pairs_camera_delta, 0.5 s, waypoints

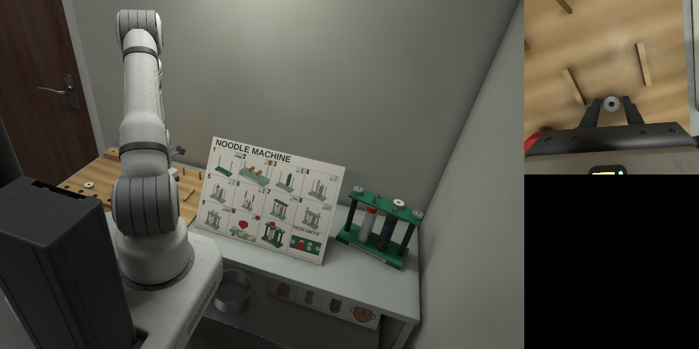R -342 72 1232, -6 82 58, 84 36 -42, 41. Base. Camera 814, 6 -82 -57

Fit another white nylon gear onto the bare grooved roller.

position x=+0 y=-1 z=-1 grip=-40
